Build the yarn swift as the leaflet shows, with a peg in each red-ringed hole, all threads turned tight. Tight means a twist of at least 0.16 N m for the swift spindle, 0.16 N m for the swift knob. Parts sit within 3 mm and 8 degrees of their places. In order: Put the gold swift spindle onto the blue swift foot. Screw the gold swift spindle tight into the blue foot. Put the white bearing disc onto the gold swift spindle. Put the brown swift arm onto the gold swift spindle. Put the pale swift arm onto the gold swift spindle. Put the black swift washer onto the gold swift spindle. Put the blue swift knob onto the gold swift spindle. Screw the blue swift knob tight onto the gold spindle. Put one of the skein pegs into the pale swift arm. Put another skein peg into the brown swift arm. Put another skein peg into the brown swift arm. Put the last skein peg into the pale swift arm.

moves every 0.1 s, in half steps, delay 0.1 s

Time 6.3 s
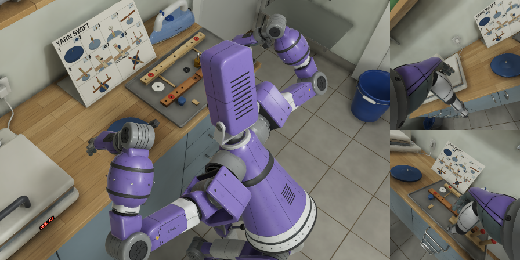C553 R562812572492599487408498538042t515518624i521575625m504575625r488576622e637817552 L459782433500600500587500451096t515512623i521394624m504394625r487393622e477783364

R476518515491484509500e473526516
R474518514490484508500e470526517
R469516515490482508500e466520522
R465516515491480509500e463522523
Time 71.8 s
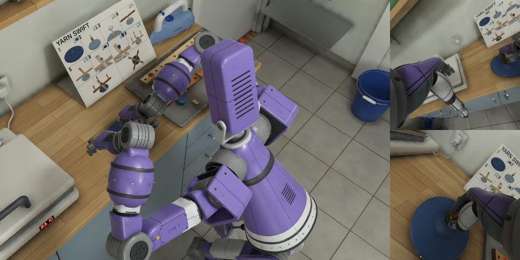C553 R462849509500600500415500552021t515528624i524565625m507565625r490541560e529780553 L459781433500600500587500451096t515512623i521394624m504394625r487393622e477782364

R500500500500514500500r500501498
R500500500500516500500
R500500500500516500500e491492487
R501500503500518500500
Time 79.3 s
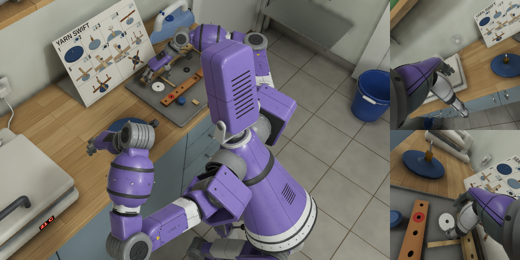C553 R486850577500600500409500458065t515507624i524587626m506586625r490540566e579798577 L459781433500600500587500451096t515512623i521394624m504394625r487393622e477782364

hold
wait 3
R501498498
hold
hold
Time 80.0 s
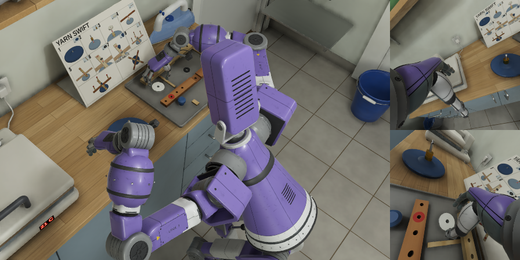C553 R486850577500600500409500458065t515507624i524587626m506586625r490540566e579797577 L459781433500600500587500451096t515512623i521394624m504394625r487393622e477782364

hold
R499522497
R499542497
R501550498e500510500
R500542500
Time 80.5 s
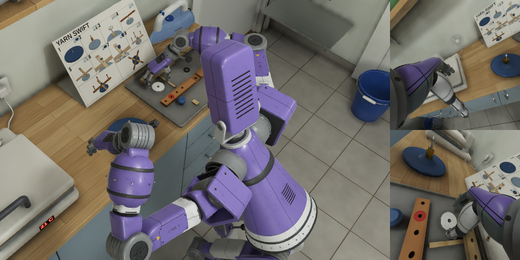C553 R486854576500600500409500458065t515507624i524587626m506586625r490540566e578799577 L459781433500600500587500451096t515512623i521394624m504394625r487393622e477782364

R500524500
hold
hold
hold
R500502500
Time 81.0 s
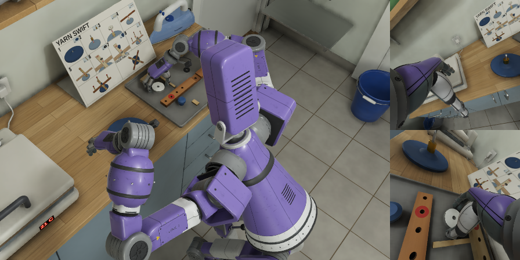C553 R486860576500600500409500458065t515507624i524587626m506586625r490540566e578800577 L459781433500600500587500451096t515512623i521394624m504394625r487393622e477782364

hold
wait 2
Rt500506500i500496500m500495500
hold
Rt500506500i500496500m500495500
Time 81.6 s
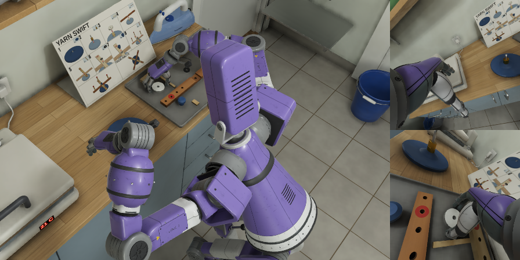C553 R486860576500600500409500458065t515507624i524587626m506586625r490540566e578800577 L459781433500600500587500451096t515512623i521394624m504394625r487393622e477782364

Rt500504500i500495500m500495500
Rt500504500i500495500m500495500
Rt500504500i500495500m500495500
Rt500504500i500495500m500495500
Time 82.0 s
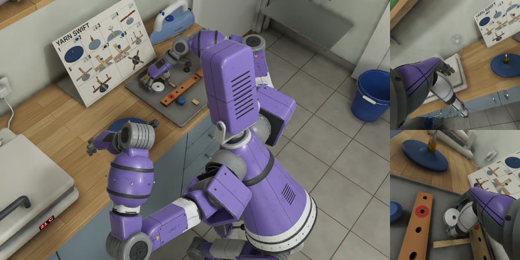C553 R486860576500600500409500458051t515514624i524581626m506579625r490540566e578800577 L459781433500600500587500451096t515512623i521394624m504394625r487393622e477782364

Rt500499500i500494500m500501500
Rt500503500i499498500m500499500
Rt501511499i499497499m500496499r500501498
Rt502519497i499494499m500492498r500500497
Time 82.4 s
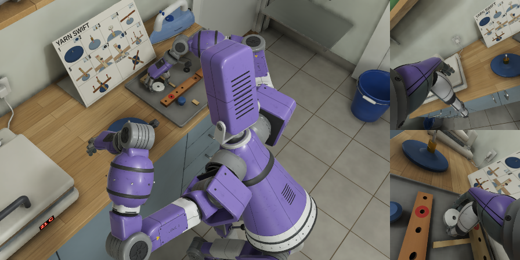C553 R486860576500600500409500458048t515514625i524576626m506577625r490540566e578800577 L459781433500600500587500451096t515512623i521394624m504394625r487393622e477782364

Ri499492499m500492498r500500497
Rt501518497i499490499m500490498r500500497
Rr500500497
Rr500500497
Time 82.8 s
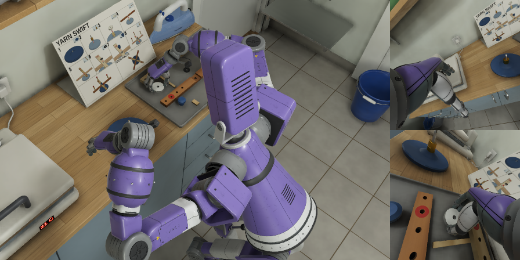C553 R486860576500600500409500458044t515517624i524576626m506576625r490540561e578800577 L459781433500600500587500451096t515512623i521394624m504394625r487393622e477782364

Rr500501497
hold
Rr500501498
hold
Rr500501498
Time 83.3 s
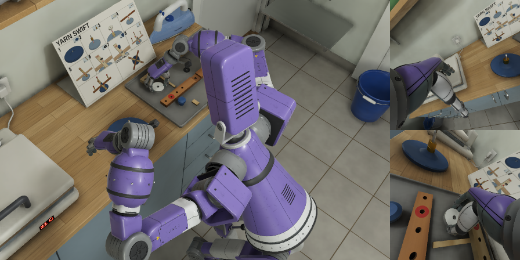C553 R486860576500600500409500458044t515517624i524576626m506576626r490542558e578800577 L459781433500600500587500451096t515512623i521394624m504394625r487393622e477782364

hold
R500486500
R501464498
R493442481
R485428456
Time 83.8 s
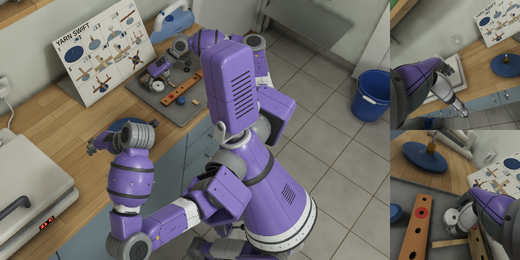C553 R486857576500600500409500458044t515517624i524576626m506576626r490542556e578799577 L459781433500600500587500451096t515512623i521394624m504394625r487393622e477782364

R474428431
R467438413e474466495 Le501500498
R465452403t499518496r500501500e466462493
R464460396
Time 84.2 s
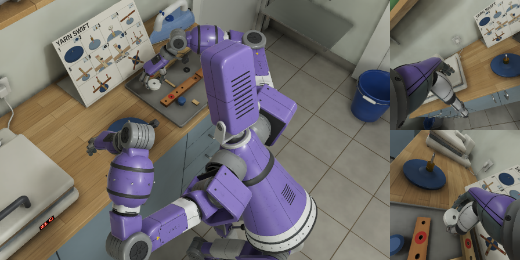C553 R481843564500600501409500458044t515517624i524576626m506576626r490542556e575794577 L459781433500600500587500451096t515512623i521394624m504394625r487393622e477782364

R464466396
R463466393
R464466396e439464479
R464466396t502518497e435458473
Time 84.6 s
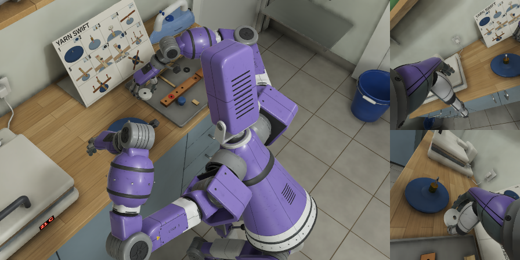C553 R473835541500600501409501458044t513517624i524576626m506576626r490543556e565787574 L459781433500600500587500451096t515512623i521394624m504394625r487393622e477782364

R462466395
R463468398
R467478408
R475492429e454480471
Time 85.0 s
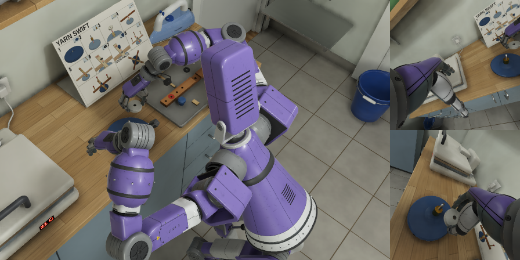C553 R466829522500600501409501458044t514516624i524576626m506576626r490543556e551779568 L459781433500600500587500451096t515512623i521394624m504394625r487393622e477782364

R485508456
R493522481
R499526497
R500514500
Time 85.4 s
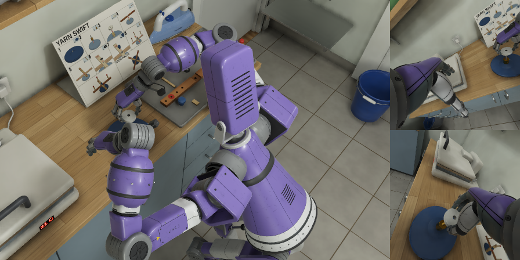C553 R462828509500600501409501458044t514516624i524576626m506576626r490543556e544777563 L459782433500600500587500451096t515512623i521394624m504394625r487393622e477782364

R500504500
hold
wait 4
Rt503518497m499490497
hold
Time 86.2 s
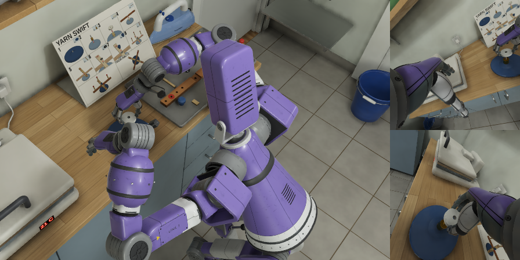C553 R462831509500600500409500458044t514516624i524576626m506576626r490543556e544778564 L459781433500600500587500451096t515512623i521394624m504394625r487393622e477782364

hold
R500502500
R501506498
R501510498
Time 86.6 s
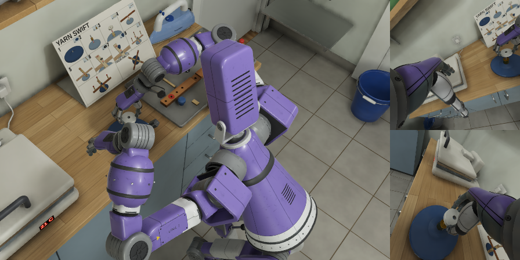C553 R462831509500600500409500458044t516516624i524575626m505575625r490543556e544778564 L459781433500600500587500451096t515512623i521394624m504394625r487393622e477782364

R501512498
R500512500t500518497
R500512500
R500510500
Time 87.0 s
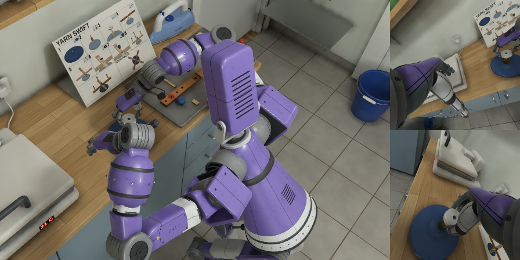C553 R462833509500600500409500458044t516516624i524575626m505575625r490543556e543779564 L459781433500600500587500451096t515512623i521394624m504394625r487393622e477782364

R500510500
R500512500
R500512500
R500510500
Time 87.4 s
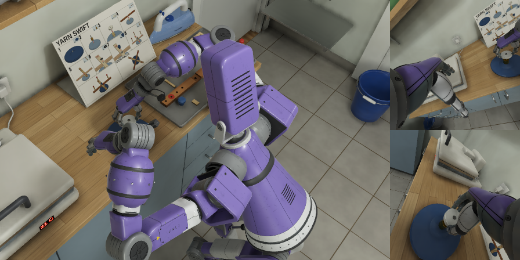C553 R462836509500600500409500458044t515516624i524575626m505575625r490543556e543781564 L459781433500600500587500451096t515512623i521394624m504394625r487393622e477782364

R500510500
R500512500
R500512500
R500510500e502498501
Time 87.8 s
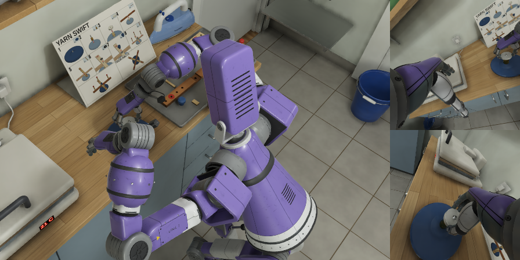C553 R462838509500600500409500458044t515516624i524575626m505575625r490543556e543782564 L459781433500600500587500451096t515512623i521394624m504394625r487393622e477782364

R500510500t499518497m501491498
R500510500
R500512500
R500512500
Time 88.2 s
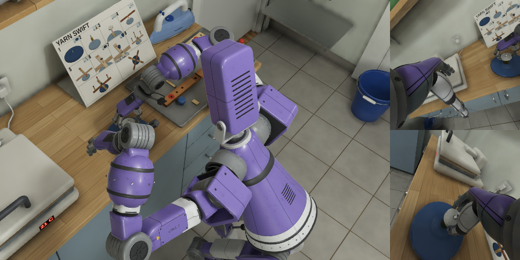C553 R462840509500600500409500458044t514516624i524575626m506576625r490543556e542782564 L459781433500600500587500451096t515512623i521394624m504394625r487393622e477782364

R500512500
R500510500
R500510500
R500510500t502518497
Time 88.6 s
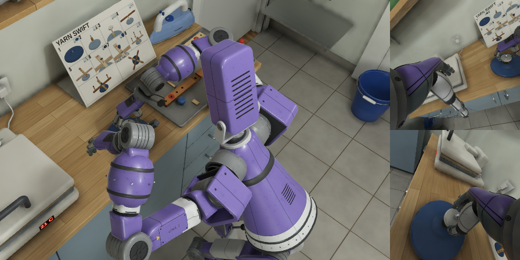C553 R462843509500600500409500458044t513516624i524575626m506576625r490543556e542783564 L459781433500600500587500451096t515512623i521394624m504394625r487393622e477782364

R500508500
R500504500
hold
hold
R500502500
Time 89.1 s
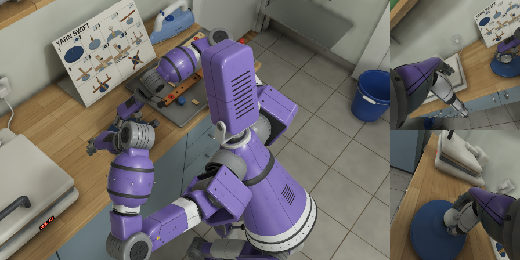C553 R462844509500600500409500458044t514516624i524575626m506576625r490543556e542784564 L459781433500600500587500451096t515512623i521394624m504394625r487393622e477782364

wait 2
Rt501509499i500496499m500495499
Rt500499500i500499500m500499500
Ri500501500m500501500
Rt500499500i500502500m500502500
Rt500499500i500503500m500503500
Rt500498500i500503500m500503500
Rt501493500i499509500m500508500r500498504
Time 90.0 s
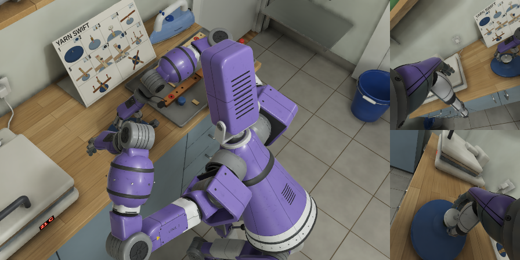C553 R462845509500600500409500458049t514514624i524578626m506578626r490543556e542784564 L459781433500600500587500451096t515512623i521394624m504394625r487393622e477782364

Rt501493500i499509500m500508500r500497506
Ri500506500r500497507
Rr500499505
Rr500500504
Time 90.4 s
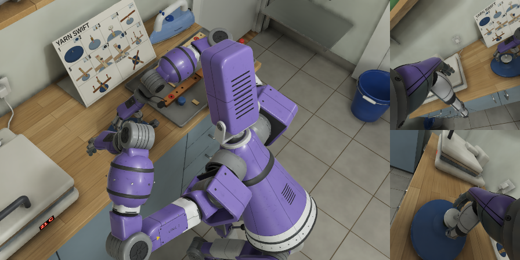C553 R462845509500600500409500458063t514508624i524586626m507586626r490541561e542784564 L459781433500600500587500451096t515512623i521394624m504394625r487393622e477782364

hold
hold
hold
hold
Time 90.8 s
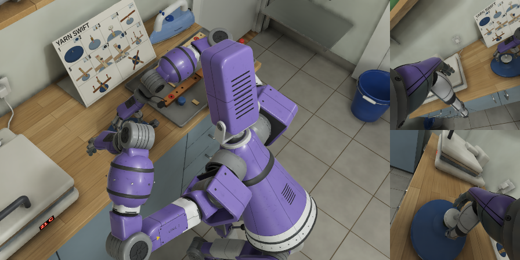C553 R462845509500600500409500458066t514506624i524587626m507587626r490540566e542784564 L459781433500600500587500451096t515512623i521394624m504394625r487393622e477782364

hold
R500478500
R502454501500502500500
R508428510500508500500e520462500
R518416523500512500500e535454505
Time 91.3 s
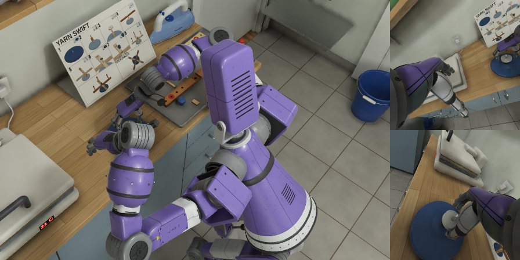C553 R462840509500600500409500459066t514506624i524587626m507587626r490540566e543782564 L459781433500600500587500451096t515512623i521394624m504394625r487393622e477782364

R533420543500520500500
R548436563500528500500
R559462577498532499500
R562478585500534500500e589498527
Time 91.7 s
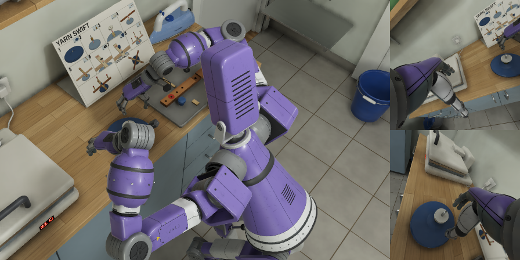C553 R468824517500600500404500472066t515506624i524587626m507587626r490540566e554775567 L459781433500600500587500451096t515512623i521394624m504394625r487393622e477782364

R566496587501536498500e587514526
R566506587501536498500e581536525
R564516586501536498500e582540522
R564522586501536498500e582532513
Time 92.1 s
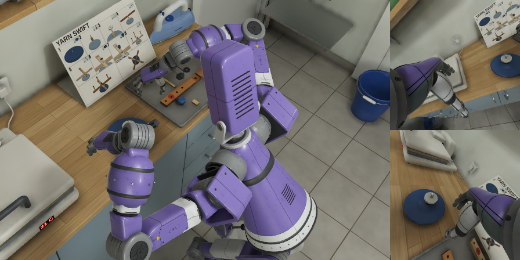C553 R482822535500600500400500497066t515506624i524587626m506587626r490540566e572778573 L459781433500600500587500451096t515512623i521394624m504394625r487393622e477782364

R564524586501534498500e583530507
R562524585500534500500
R562526585500536500500
R563528583501536498500
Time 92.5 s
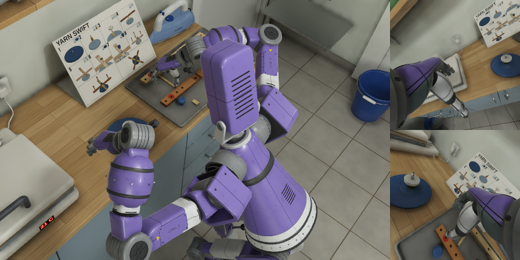C553 R494826552500600500402500520066t515506624i524587626m506587626r490540566e590786575 L459782433500600500587500451096t515512623i521394624m504394625r487393622e477782364

R565528584501534498500
R563528583501534498500
R561536583501534498500
R556546576501532498500
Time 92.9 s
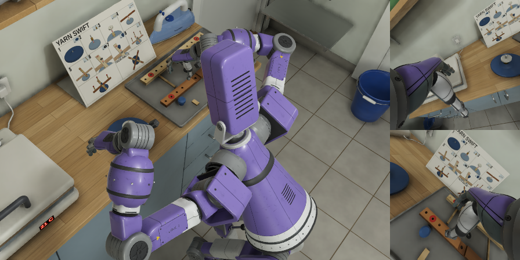C553 R509833572500600500412500547066t515506624i524587626m506587626r490540566e605794573 L459781433500600500587500451096t515512623i521394624m504394625r487393622e477782364

R545558560500526500500
R531564543502518501500
R517558521503510499500
R506546507
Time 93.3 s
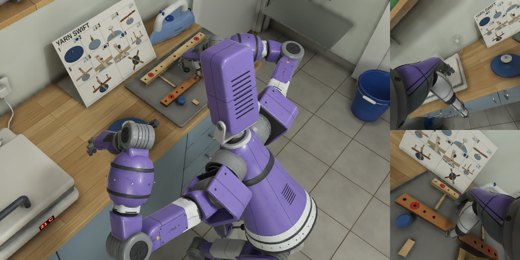C553 R519844585500600500422500563066t515506624i524587626m506587626r490540566e614800570 L459781433500600500587500451096t515512623i521394624m504394625r487393622e477782364

R500526500
R498510499500500500500
hold
hold
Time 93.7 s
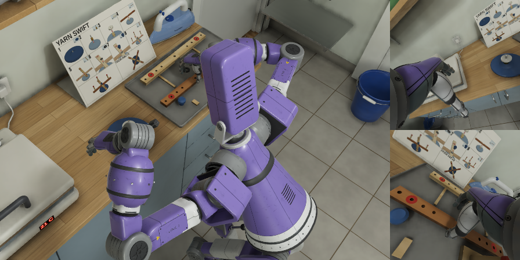C553 R520850586500600500424500564066t515506624i524587626m506587626r490540566e614801570 L459781433500600500587500451096t515512623i521394624m504394625r487393622e477782364

hold
R500514500t500506500i500496500m500495500
R502528501i500491500
R501536503i500496500m500495500
R499534502t500504500i500496500m500495500
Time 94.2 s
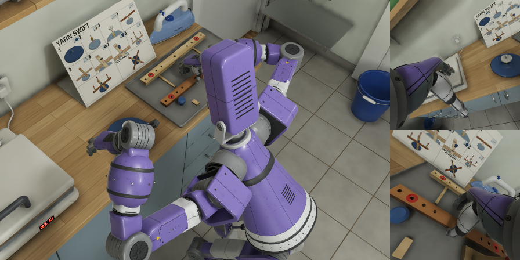C553 R519852586501600500424500564060t515509624i524585626m506584626r490540566e614801570 L459781433500600500587500451096t515512623i521394624m504394625r487393622e477782364

R500532500t501500500m500499499
R500530500t501505500i499496499m500498499
R500518500t500501500i500498500m500498500
Rt500504500i500498500
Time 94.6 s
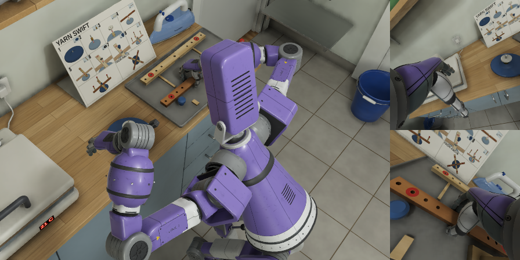C553 R519860586500600500424500564051t515513624i524578626m506580625r490540566e613802570 L459781433500600500587500451096t515512623i521394624m504394625r487393622e477782364

Rt500510499i500495499m500495499r500500498
Rt501514498i499493499m500493498r500500497
Rt500498500i500501500m500501500r500500501
Rt500494501i500504501
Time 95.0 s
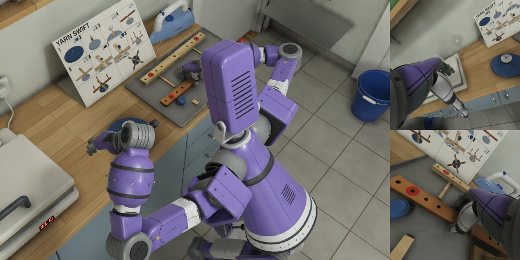C553 R519860586500600500424500564038t515522624i523574625m506574624r490540564e613802570 L459781433500600500587500451096t515512623i521394624m504394625r487393622e477782364

Rt499491501i501505501
Rt500497501i501506501
Rt500503500i500499500m500498500
Rt500506500i500495500m500495500
Ri500495500
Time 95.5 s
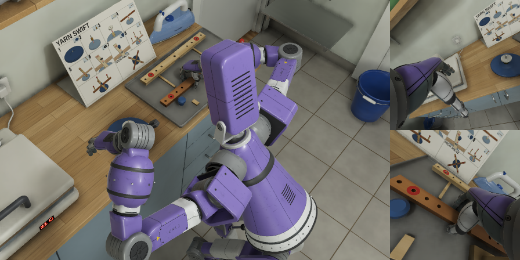C553 R520860586500600500424500564045t515516625i524576625m506578625r490540566e613802570 L459781433500600500587500451096t515512623i521394624m504394625r487393622e477782364

Ri500495500m500496501
Rt500506500i500494500m500496501
Rt500506500m500495500
Rt500506500i500499500m500494500
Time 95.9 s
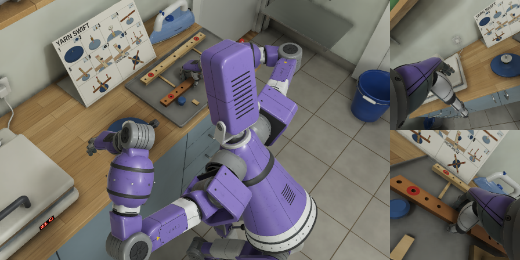C553 R519860586500600500424500564037t515520625i524572626m506572626r490540566e613802570 L459781433500600500587500451096t515512623i521394624m504394625r487393622e477782364

Rt500503499m500494499
Rt501509498i499494499m500496499r500500499
Rt502524494i498486497m499489496r500500497
Rt504536487i498481494m499483493
Rt504538485i498480493m499482492r500500497
